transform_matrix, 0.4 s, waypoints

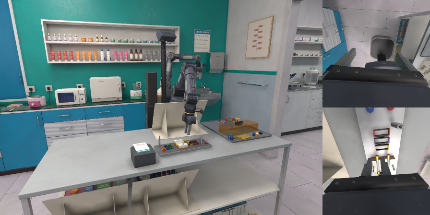R -73 -710 96, -12 -1 -99, 7 -100 0, 22. L 418 151 385, 0 0 -100, 0 -100 0, 110. Base. Camera -527 -1747 537, 25 94 -23, 97 -26 -1
right matrix: 0.990 0.072 -0.118 -0.073 0.071 -0.997 -0.013 -0.710 -0.119 0.004 -0.993 0.096; gripper: 0.022
left matrix: 1.000 0.000 -0.001 0.418 0.000 -1.000 0.002 0.151 -0.001 -0.002 -1.000 0.385; gripper: 0.110
base: 0.000 0.000 0.000

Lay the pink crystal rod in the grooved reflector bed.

right matrix: 0.996 0.071 -0.050 0.020 0.071 -0.997 -0.003 -0.690 -0.050 -0.001 -0.999 0.127; gripper: 0.082
left matrix: 1.000 0.000 -0.001 0.419 0.000 -1.000 0.000 0.151 -0.001 0.000 -1.000 0.385
base: 0.001 0.000 0.000
